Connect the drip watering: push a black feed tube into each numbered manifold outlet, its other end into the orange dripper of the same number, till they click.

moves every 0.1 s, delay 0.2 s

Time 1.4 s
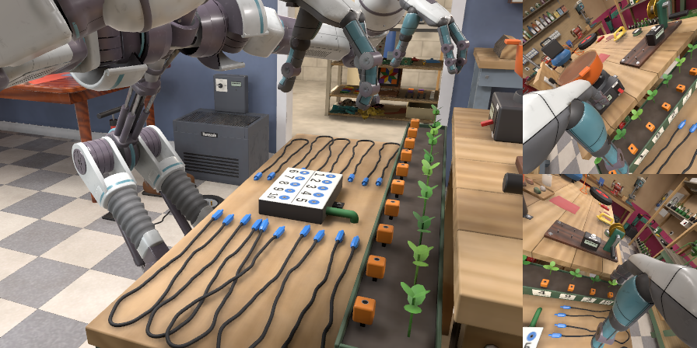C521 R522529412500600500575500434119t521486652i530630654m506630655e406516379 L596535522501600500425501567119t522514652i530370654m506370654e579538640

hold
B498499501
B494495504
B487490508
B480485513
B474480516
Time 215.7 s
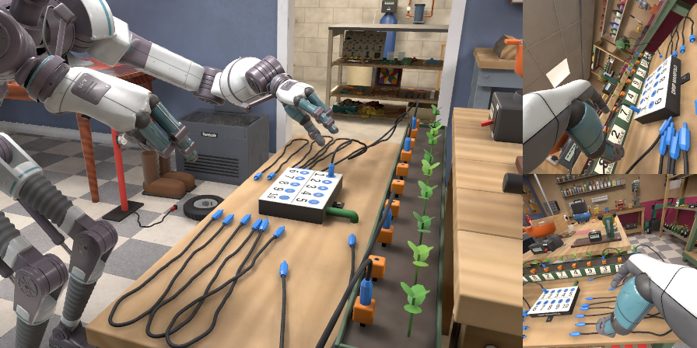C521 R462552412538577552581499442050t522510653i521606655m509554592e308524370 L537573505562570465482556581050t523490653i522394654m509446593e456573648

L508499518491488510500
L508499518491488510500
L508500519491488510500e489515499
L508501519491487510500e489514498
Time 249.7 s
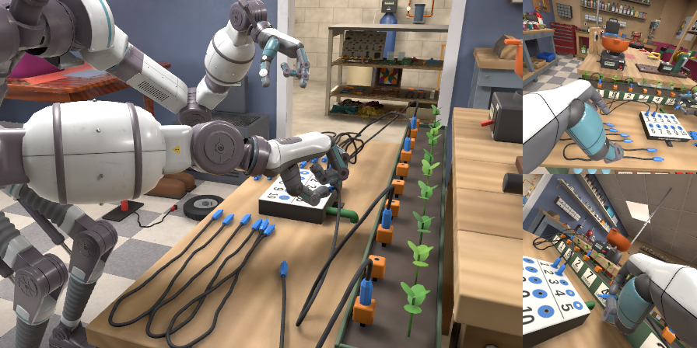C521 R531581437556581516575442532000t525545633i527571635m509556578e376540379 L515550548494577436401501510050t521490653i522394655m509446592e439592647

R498497511488489492500
R497496511488489492500t501507497i502493497
R497497511487489493500t501506497i501494497
R497498512487489493500
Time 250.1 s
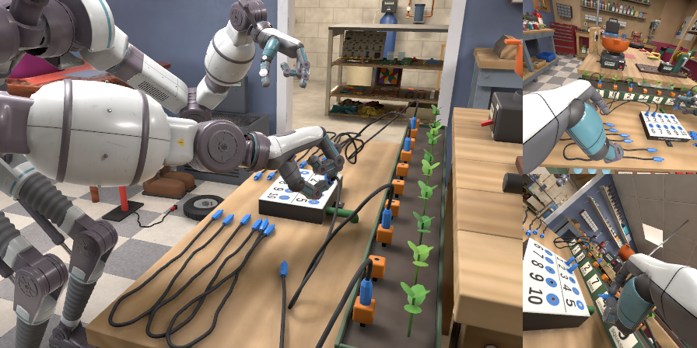C521 R531579441564576510560442554000t525545633i527572635m509556578e380523379 L515550548494577436401501510050t521490653i522394655m509446592e440592647

R497498513487489492500t501507496i501492496
R496499512487489492500t500506497i501493496
R497498513487489493500
R497498513487489493500
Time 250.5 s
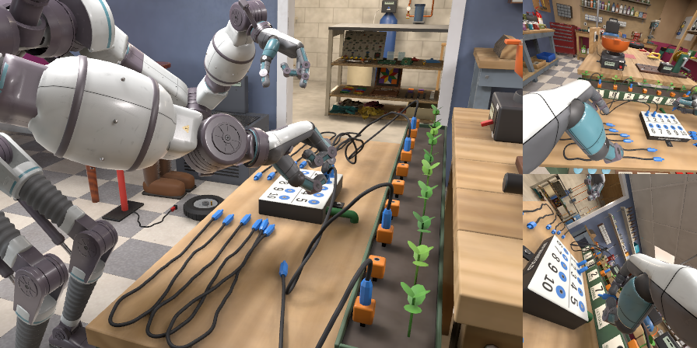C521 R530578445572569507543448574000t525545633i527571635m509556578e384510381 L515550548494577436401501510050t521490653i522394655m509446592e440592647

R497498513487490492500
R497499514488490492500i501494497
R497500514488489493500
R497501514487489492500
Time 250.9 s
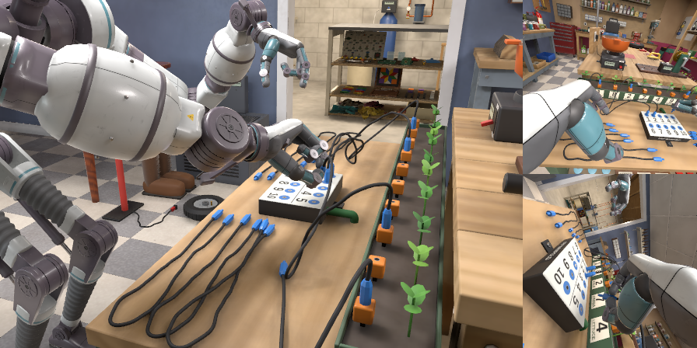C521 R529577450579561506525460588000t525545633i527571635m509556578e387505383 L515550548494577436401501510050t521490653i522394655m509446592e440592647

R498501515487489492500i501493496
R499503517487489493500
R502504517488490493500e513489510
R509509516492494495500e517500511
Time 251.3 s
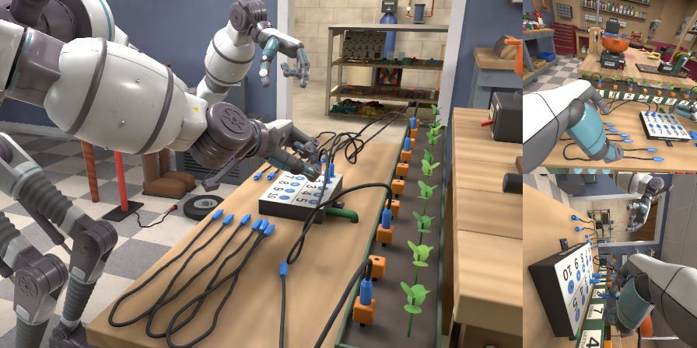C521 R528577457585553509506475597000t525545633i527571635m509556578e390501385 L515550548494577436401501510050t521490653i522394655m509446592e440592647

R515512514
R512509508
hold
hold
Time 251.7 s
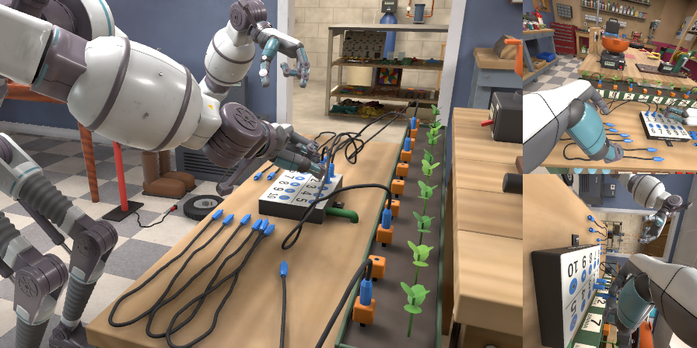C521 R531580464587548511495487599000t525545633i527571635m509556578e397501390 L515550548494577436401501510050t521490653i522394655m509446592e440592647

hold
hold
hold
hold
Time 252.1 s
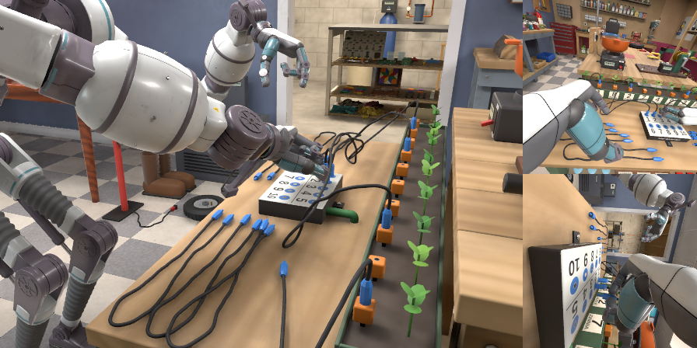C521 R532581464587548511495487599000t525545633i527571635m509556578e398502390 L515550548494577436401501510050t521490653i522394655m509446592e440592647

hold
hold
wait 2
R499503500497498500500
R499505500494497499500
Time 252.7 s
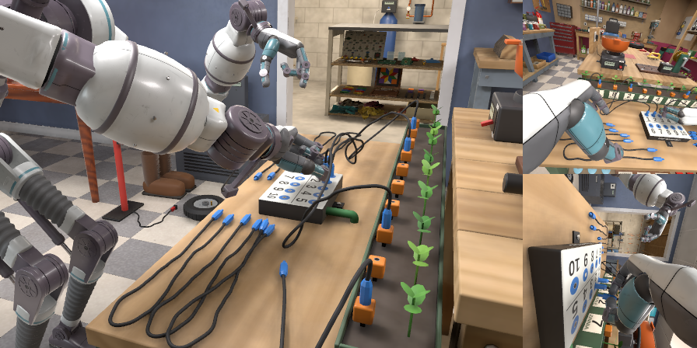C521 R532581464587548511495487599000t525545633i527571635m509556578e398502390 L515550548494577436401501510050t521490653i522394655m509446592e440592647

R499506501493497499500
R498506501494497500500
R499503500496498500500
hold
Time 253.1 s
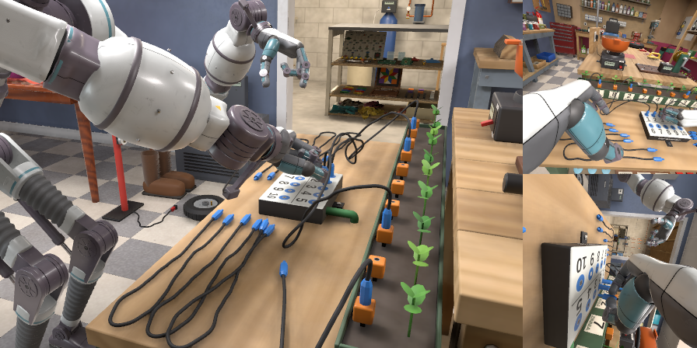C521 R532583464587548510491495599000t525545633i527571635m509556578e400499392 L515550548494577436401501510050t521490653i522394655m509446592e440592647

hold
hold
R500502501499500501500
R499503501499500502500
R499503500
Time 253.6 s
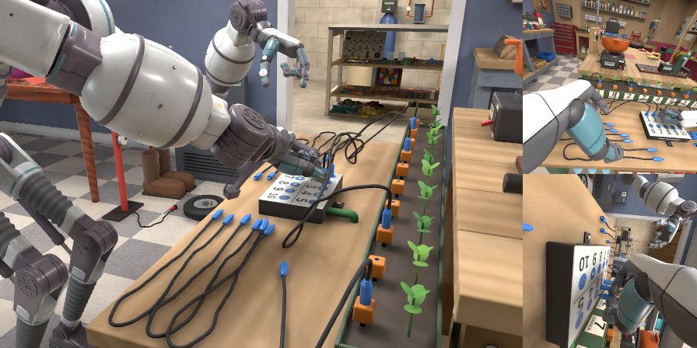C521 R532583464587548510490497599000t525545633i527571635m509556578e400498393 L515550548494577436401501510050t521490653i522394655m509446592e440592647

R500503500
R500504500
R500503500
R500503500
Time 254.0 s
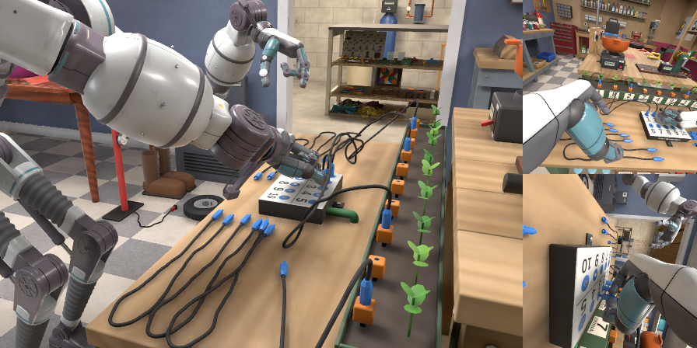C521 R531585464586549510490498599000t525545633i527571635m509556578e401497394 L515550548494577436401501510050t521490653i522394655m509446592e440592647

Rt501508496i501492495
Rt502509496i502490495
Rt502511495i502489494
Rt502514493i503486492m500500501
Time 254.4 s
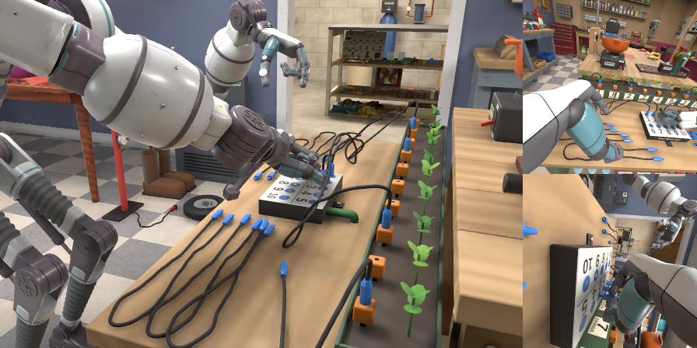C521 R531585464586549510490498599000t524545633i527571635m509556578e401497393 L515550548494577436401501510050t521490653i522394655m509446592e440592647

R500503500500500501500t503520489i504481488
R500503499
R501504499501500501500t503520489i504480488
Ri504480487
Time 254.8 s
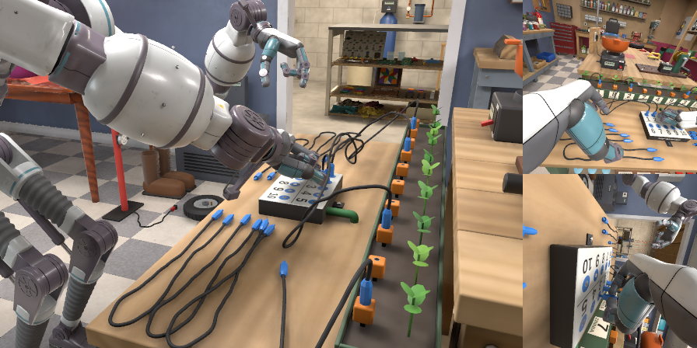C521 R531585464586550510490498599000t524545633i527572635m509556579e402497394 L515550548494577436401501510050t521490653i522394655m509446592e440592647

R500506499503500502500
R500507499504500503500
R500507499
hold
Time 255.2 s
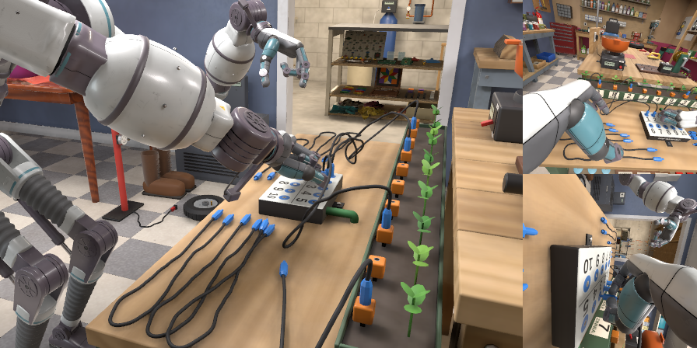C521 R531586464585551512490494599000t524546633i527572636m509556579e402497394 L515550548494577436401501510050t521490653i522394655m509446592e440592647

hold
R500507500502500502500t505526484i506474482
R500509499504500503500t505528482i506473480
R500511499505500503500t506529482
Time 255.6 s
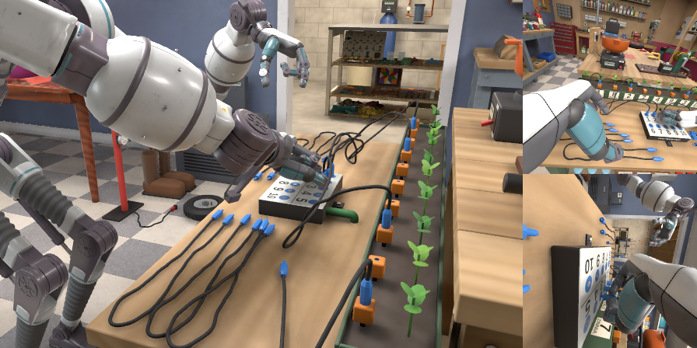C521 R532586464585552513490493599000t524546633i527572636m509556579e403497394 L515550548494577436401501510050t521490653i522394655m509446592e440592647

R500512500505500503500
R499513500504500504500e502513499
R500515501504500504500
R500513500505500503500
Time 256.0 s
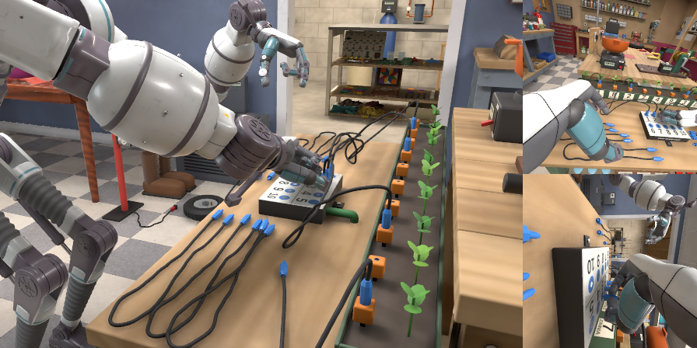C521 R532587464582554516490486598000t522546633i527572636m509556579e403498395 L514550548494577436401501510050t521490653i522394655m509446592e440592647

R500514500505500504500e502515499
R500514500e502513499
Re501510499
hold
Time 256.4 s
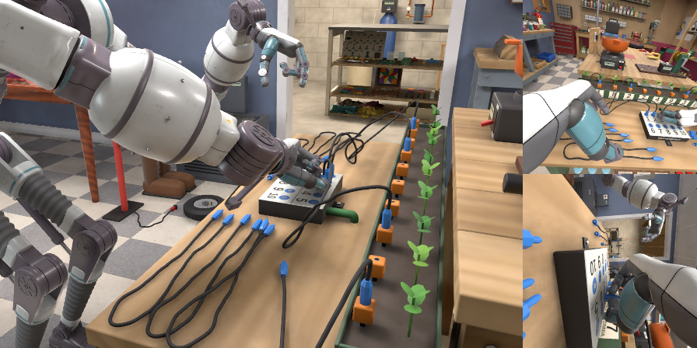C521 R532589464580557519491479597000t520547632i527572636m509556579e404501394 L514550548494577436401501510050t521490653i522394655m509446592e439592648

hold
R500507501t504515493i503484491
R499501501t500501500i500499500
R499499501501500500500t500499500i500501500
R499498501
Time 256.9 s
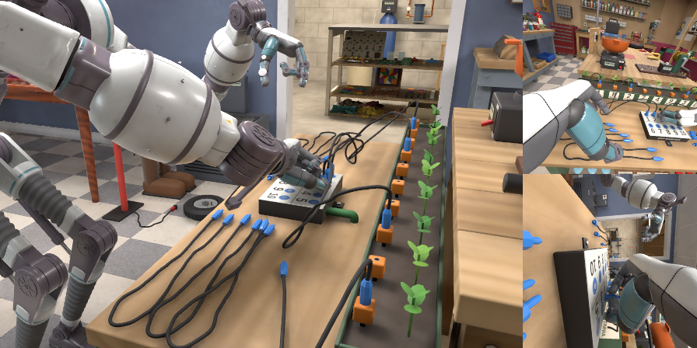C521 R531589464580557519491479597000t520547632i527572637m509556579e404502394 L514550548494577436401501510050t521490653i522394655m509446592e439592647

R498496500t500499500i499502500
R496494499t500499500
R493493498t500495500i499505500m500500501
R489491497t502491500i500507499m500499506
